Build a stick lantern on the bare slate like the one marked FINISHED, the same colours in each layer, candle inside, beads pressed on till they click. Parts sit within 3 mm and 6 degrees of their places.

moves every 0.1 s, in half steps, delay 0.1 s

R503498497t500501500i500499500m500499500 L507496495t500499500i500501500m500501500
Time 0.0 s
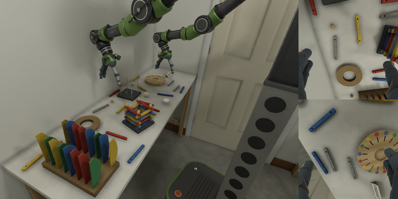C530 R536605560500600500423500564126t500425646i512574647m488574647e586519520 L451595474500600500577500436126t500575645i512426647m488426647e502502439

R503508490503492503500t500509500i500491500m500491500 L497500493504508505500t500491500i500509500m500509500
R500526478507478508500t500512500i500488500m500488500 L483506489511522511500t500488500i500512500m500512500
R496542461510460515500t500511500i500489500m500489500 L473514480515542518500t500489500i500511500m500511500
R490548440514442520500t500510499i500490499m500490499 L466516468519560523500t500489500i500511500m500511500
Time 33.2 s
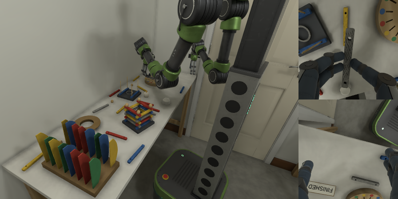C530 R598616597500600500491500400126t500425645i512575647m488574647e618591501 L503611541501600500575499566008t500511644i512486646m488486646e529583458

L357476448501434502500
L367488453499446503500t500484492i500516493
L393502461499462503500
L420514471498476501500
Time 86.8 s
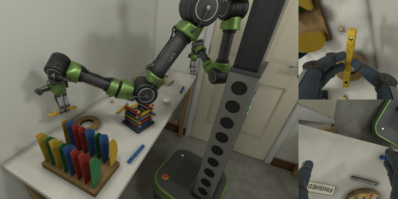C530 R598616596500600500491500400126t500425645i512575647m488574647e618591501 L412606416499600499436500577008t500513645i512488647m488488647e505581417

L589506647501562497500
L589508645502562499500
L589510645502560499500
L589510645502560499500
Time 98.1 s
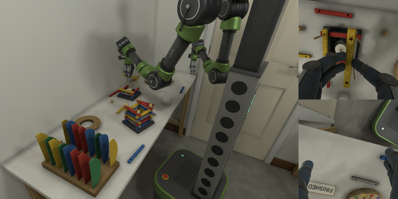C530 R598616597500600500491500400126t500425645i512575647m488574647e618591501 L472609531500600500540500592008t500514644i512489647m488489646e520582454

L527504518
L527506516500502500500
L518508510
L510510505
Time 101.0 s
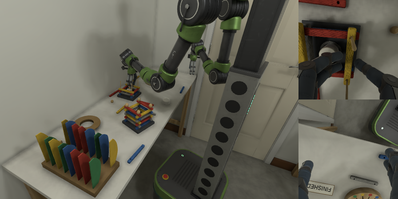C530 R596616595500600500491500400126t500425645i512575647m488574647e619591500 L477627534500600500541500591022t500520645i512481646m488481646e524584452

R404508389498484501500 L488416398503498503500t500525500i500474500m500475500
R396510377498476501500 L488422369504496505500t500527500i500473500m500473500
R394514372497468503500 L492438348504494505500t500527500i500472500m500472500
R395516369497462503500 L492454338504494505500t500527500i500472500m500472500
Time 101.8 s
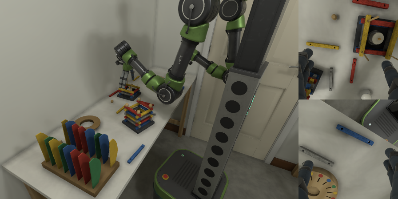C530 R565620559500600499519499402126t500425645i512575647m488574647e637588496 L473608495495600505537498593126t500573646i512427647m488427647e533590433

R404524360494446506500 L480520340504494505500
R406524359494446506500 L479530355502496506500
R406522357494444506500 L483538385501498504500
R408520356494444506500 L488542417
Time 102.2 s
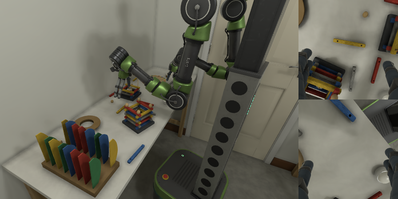C530 R549624537498600496546497411126t500425645i512575647m488574647e640588505 L469610470491599507534496594126t500575645i512426647m488426647e542591425

R408518356494446506500 L494532451
R409518356496446506500
R408514356496448506500
R408512356496452506500
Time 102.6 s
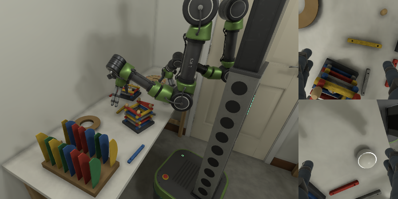C530 R535627515497600494570497429126t500425645i512575647m488574647e633590512 L467615460490599507533496594126t500575645i512426647m488426647e546591424

R407512355496456506500 L501500497
R408512356496458506500
R412516363496464506500
R418518374496470506500
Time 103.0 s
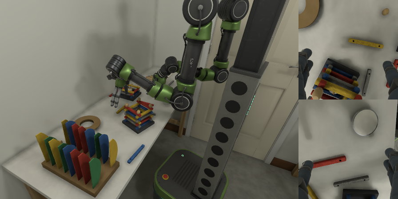C530 R520629492497600492586499449126t500425645i512575647m488574647e618591511 L467616459490599507533497594126t500575645i512426647m488426647e546591424

R435524400497480503500
R453528425
R472522455
hold
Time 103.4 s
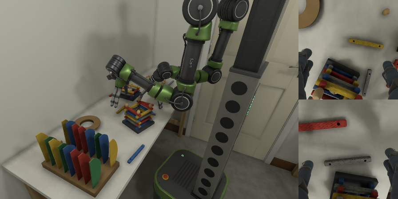C530 R509633475496599490592499461126t500425645i512575647m488574647e606591506 L467616459490599507533497594126t500575645i512426647m488426647e546591424

hold
hold
hold
hold
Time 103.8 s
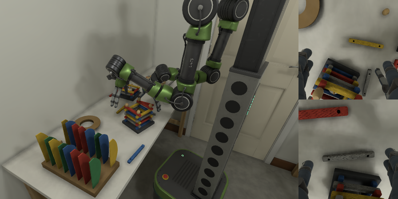C530 R507635472496599490592500461126t500425645i512575647m488574647e603591505 L467616459490599507533497594126t500575645i512426647m488426647e546591424

hold
L503498501
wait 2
R500508494
R498516488501498502500
R497526486
R498530488
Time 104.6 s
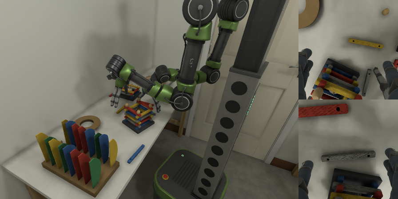C530 R506636471496599490592500462126t500425645i512575647m488574647e603590505 L467616459490599507533497594126t500575645i512426647m488426647e546591424

R500530494
R499526498t500505500i500495500m500496500
R502518499t500511500i500488500m500489500
Rt500504501i500497501m500497501
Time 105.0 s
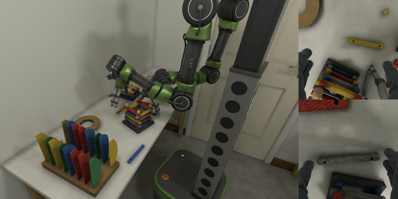C530 R506641470496599490592500462126t500428646i512571647m488571647e603590505 L467616459490599507533497594126t500575645i512426647m488426647e546591424

Rt500502500i500499500m500499500
Rt500502501i500499500m500498500
Rt500504501i500496500m500496500
R503496501
R501476502t500504501
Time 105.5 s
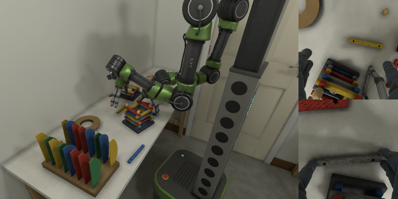C530 R506642470495599490592500462118t500432646i512567647m488567647e603590505 L467616459490599507533497594126t500575645i512426647m488426647e546591424

R499450509500502500500
R491424529500516500500
R480406553502532499500
R469400581503554497500
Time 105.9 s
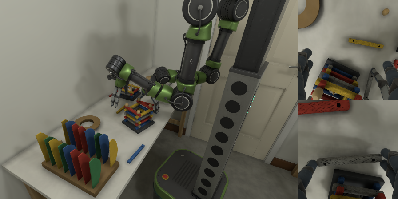C530 R505634472495599490591500458118t500433646i512567647m488567647e601590505 L467616459490599507533497594126t500575645i512426647m488426647e546591424

R459402601503570497500
R450408613503584497500
R445416615503592497500
R437426611504596499500
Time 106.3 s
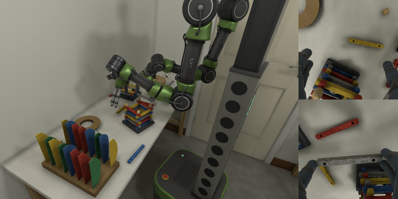C530 R498619488494600493569500428118t500433646i512567647m488567647e591588503 L467616459490599507533497594126t500575645i512426647m488426647e546591424

R429434605504598499500
R413444598504598501500
R401454594503596501500
R391466595503594503500
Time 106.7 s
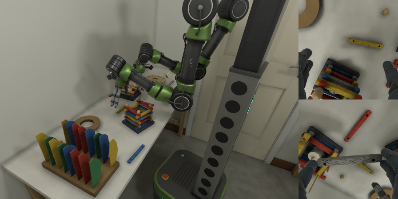C530 R488610502492600498529500404118t500433646i512567647m488567647e577583503 L467616459490599507533497594126t500575645i512426647m488426647e546591424

R388478598501590504500
R396490602502580506500
R410498599502566506500 L504498501
R432508585501544504500
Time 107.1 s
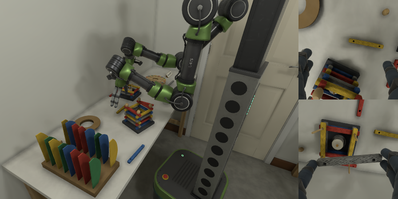C530 R470606517491600502480501402118t500433646i512567647m488567647e555570506 L467616459490599507533497594126t500575645i512426647m488426647e546591424

R453516565501526502500
R473514539
R490508518501506502500
R498502507
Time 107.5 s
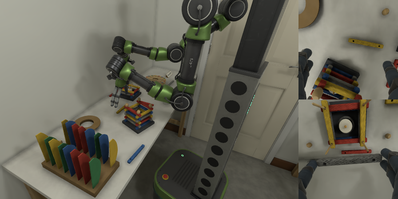C530 R460609529491599505460501408118t500433646i512567647m488567647e544559511 L467616459490599507533497594126t500575645i512426647m488426647e546591424

hold
hold
hold
R509500497t500502500i500497501m500497501
R517500494
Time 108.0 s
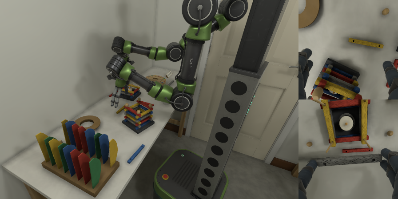C530 R459609530490599505459501409118t500433646i512567647m488567647e544559511 L467616459490599507533497594126t500575645i512426647m488426647e546591424

R521502493
R519502493
R513504495
R509508497
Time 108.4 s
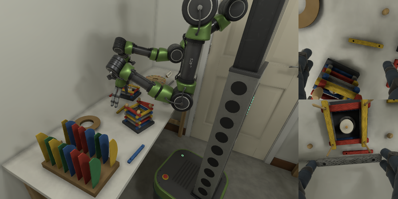C530 R462609529490599505460501409118t500432645i512566647m488567647e546561510 L467616459490599507533497594126t500575645i512426647m488426647e546591424

R506514498
R504522501
R503536501
R503552501
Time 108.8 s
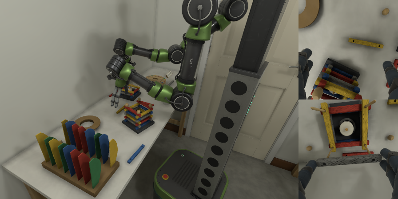C530 R462612529490599505460501409118t500432645i512566647m488567647e547562510 L467616459490599507533497594126t500575645i512426647m488426647e546591424

R503564501
R504568501
R504554501
R502538499
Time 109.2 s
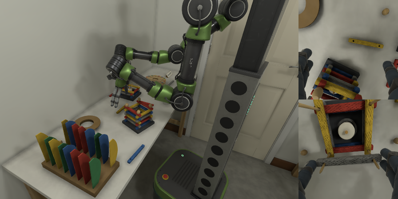C530 R462621529490599505460501409118t500432645i512566647m488567647e547562510 L467616459490599507533497594126t500575645i512426647m488426647e546591424

hold
hold
hold
R504500501
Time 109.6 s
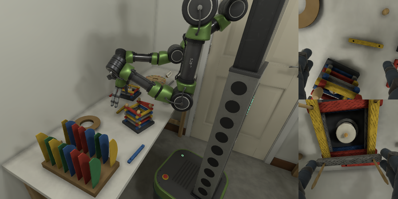C530 R462626529490599505459501409118t500432645i512566647m488567647e547562510 L467616459490599507533497594126t500575645i512426647m488426647e546591424

hold
hold
hold
hold
hold
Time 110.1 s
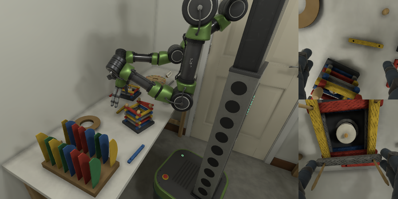C530 R462626529490599505460501409118t500432645i512566647m488567647e547562510 L467616459490599507533497594126t500575645i512426647m488426647e546591424

R503498501
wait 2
Rt500502500i500499500m500499500
Rt500499500i500499500m500500501
Rt500498500i500502500m500502500
Rt500497500i500503500m500503500
R504498501t500496500i500504500m500504500
Rt500495500i500505500m500505500
hold
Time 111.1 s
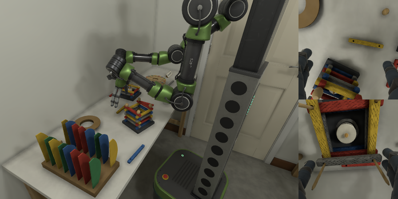C530 R462626529490599505460501409126t500428645i512571647m488571647e547562510 L467616459490599507533497594126t500575645i512426647m488426647e546591424

hold
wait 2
R502484499
R503458501
R514428504
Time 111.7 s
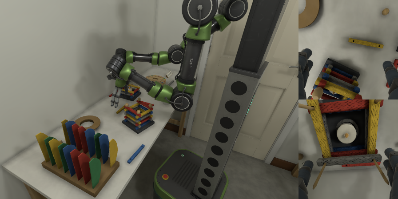C530 R462625529490599505460501409126t500425645i512574647m488574647e547562510 L467616459490599507533497594126t500575645i512426647m488426647e546591424

R535406509
R567404517501496502500
R604418525503490508500
R636442533504488511500 L510498511
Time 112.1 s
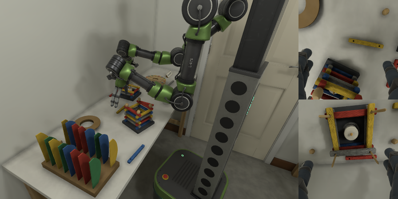C530 R468611530489599505461500408126t500425645i512574647m488574647e551566511 L467616459490599507533497594126t500575645i512426647m488426647e546591424

R659466538506488511500 L523502530
R670486544507490508500 L539504558
R673502548507494502500 L558508588499502498500
R671512553503498497500 L574512610499504498500
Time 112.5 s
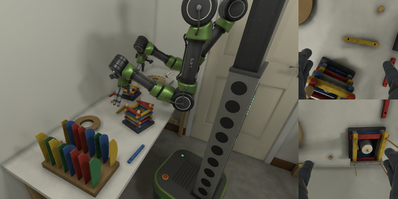C530 R491606536483598507466501406126t500425645i512574647m488574647e573581512 L471616465490599507533497594126t500575645i512426647m488426647e548591423

R668522556501502491500 L586516625497504499500
R665526559498506488500 L593518633499504498500
R663528562495510485500 L594520637499504496500
R660526565492514484500 L597522638499506496500
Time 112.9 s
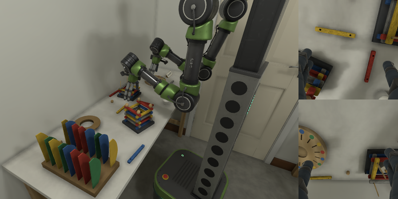C530 R518609545486599507465502406126t500425645i512574647m488574647e595589513 L484619484491600505535498594126t500575645i512426647m488426647e551591421

R661522567490514482500 L599522637499506496500
R661516567490514484500 L599522637499506496500
R662508564493510486500 L599520637499506496500
R663502562494508489500 L599518639499506496500
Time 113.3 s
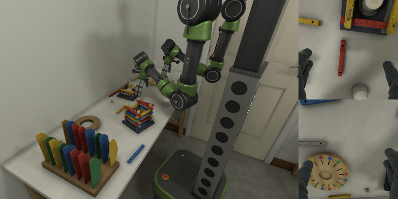C530 R543613556495600502459500409126t500425645i512574647m488574647e611591512 L499623506494600503538500593126t500575645i512426647m488426647e548591423

R663498562497504492500 L599516639501506496500
R660498559 L599514639501506496500
R654500554501502496500 L599512639501508496500
R635506546 L597512640499506496500
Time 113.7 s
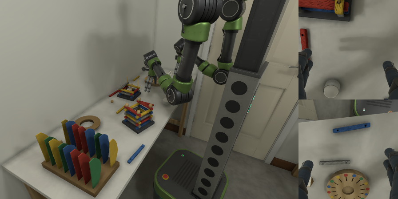C530 R569613566499600500457499410126t500425645i512574647m488574647e625591504 L514626528496600502541500591126t500575645i512426647m488426647e544591432

R608514536 L597510640499506496500
R574518525 L596510640499506496500
R543514513 L596510640501506496500
L596510640501506496500
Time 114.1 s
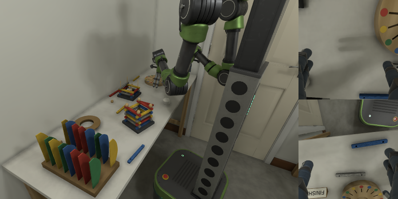C530 R585615572500600500456500410126t500425645i512574647m488574647e629589494 L529628550497600500544501590126t500575645i512426647m488426647e542588449

L595510638501504496500
L592512635
L587516628501502497500
L575520612
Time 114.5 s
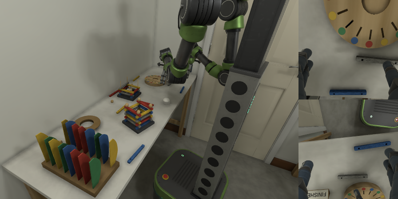C530 R587616573500600500456500410126t500425645i512574647m488574647e630589493 L546631575499600500546501589126t500575645i512426647m488426647e544577473

L560524587
L540522560
L522514533
hold
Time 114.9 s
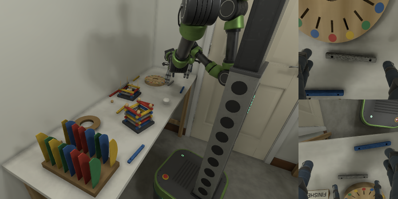C530 R587616573500600500456500410126t500425645i512574647m488574647e630589493 L554634586500600500547500588126t500575645i512426647m488426647e547570484

hold
hold
hold
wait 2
R499500498
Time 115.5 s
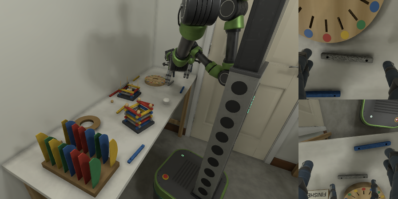C530 R587616573500600500456500410126t500425645i512574647m488574647e630589493 L554635587500600500547500588126t500575645i512426647m488426647e547568486

R497498497 L499498496
hold
R499498496
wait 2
L506506494
L509516490498500501500
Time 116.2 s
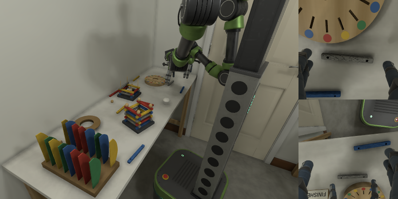C530 R586616572500600500456500410126t500425645i512574647m488574647e630589493 L554635587500600500547500588126t500575645i512426647m488426647e547568485

L511526490
L508532493
L505530496
L503528497t500495500i500504500m500504500
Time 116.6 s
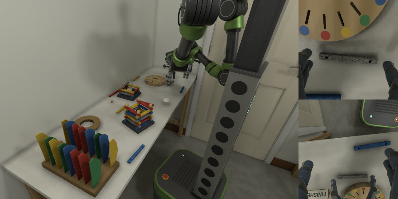C530 R586616572500600500456500410126t500425645i512574647m488574647e630589493 L556640586500600499547501588126t500575645i512426647m488426647e548568486

L501518497t500490500i500509500m500509500
Lt500496501i500503501m500503501
Lt500498500i500501500m500501500
Lt500498500i500501500m500502500
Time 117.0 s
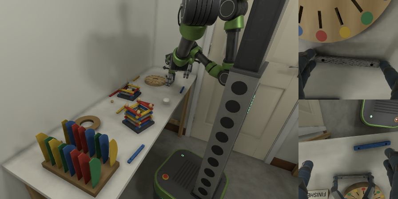C530 R586616572500600500456500410126t500425645i512574647m488574647e630589493 L556642586500600499547501588120t500569646i512431647m488431647e548567486

Lt500496500i500504500m500504500
L499494496t500496501
L499476496t500496501
L493452492
L477434476i500503501m500503501
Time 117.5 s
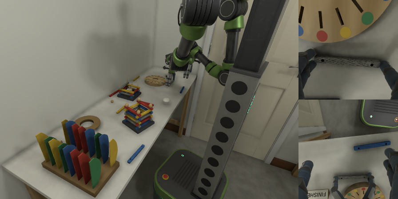C530 R586616572500600500456500410126t500425645i512574647m488574647e630589493 L556641586500600499547501588118t500567646i512433647m488433647e548568486

L454426454
L429430430
L409436409499498498500
L396446396499496498500
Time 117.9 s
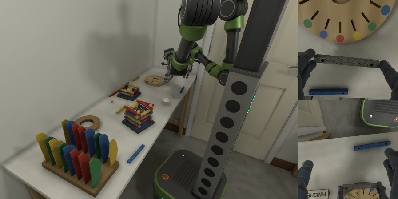C530 R586616572500600500456500410126t500425645i512574647m488574647e630589493 L550631581500600500547500588117t500567646i512432647m488433647e545573479

L390452390
L386456387498496501500
L386458387498496501500
L386456387498494501500
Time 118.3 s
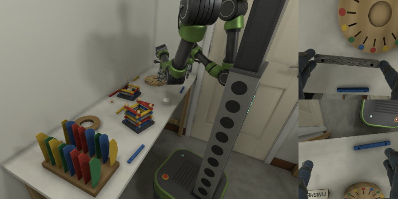C530 R586616572500600500456500410126t500425645i512574647m488574647e630589493 L533623565501600500545500589117t500567646i512432647m488433647e540581465

L388454386
L388454386498496501500
L388456386498496501500
L388458386498496501500
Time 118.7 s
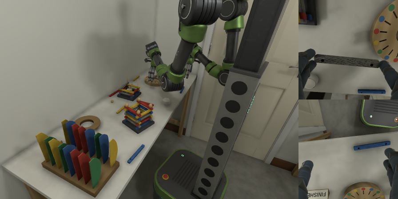C530 R586616572500600500456500410126t500425645i512574647m488574647e630589493 L515616547500600500542500591117t500567646i512432647m488433647e536586454

L389462388
L393470393
L403478403498498501500
L419490420
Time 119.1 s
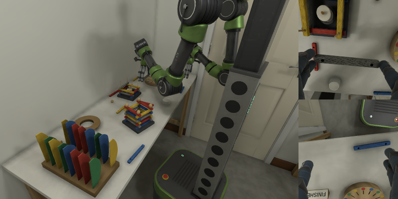C530 R586616572500600500456500410126t500425645i512574647m488574647e630589493 L498610530500600500541500591117t500567646i512432647m488433647e533587447

L440498438
L463502462
L482502479
hold
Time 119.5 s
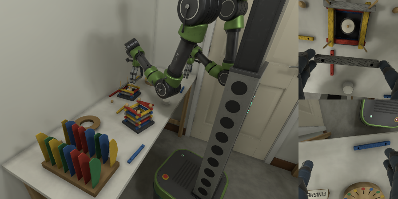C530 R586616572500600500456500410126t500425645i512574647m488574647e630589493 L486609519500600499540500592117t500567646i512432647m488433647e531588443

hold
hold
hold
L495500504
L488500508
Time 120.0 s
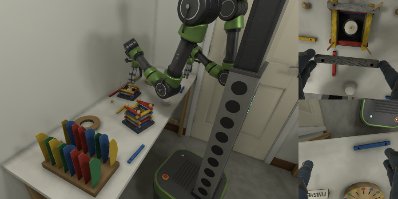C530 R586616572500600500456501410126t500425645i512574647m488574647e630589493 L486609518500600499540501592117t500567646i512432647m488433647e530588443

L484502510
L486504509500498500500
L491508505
L496510501
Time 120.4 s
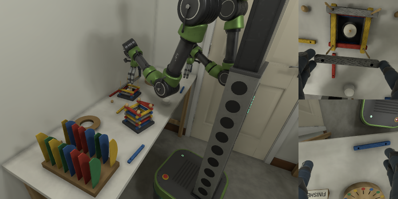C530 R586616572500600500456501410126t500425645i512574647m488574647e630589493 L483610519500600499540501592117t500567646i512432647m488433647e529587444

L499514498
L501520497
L501538497
L500554500
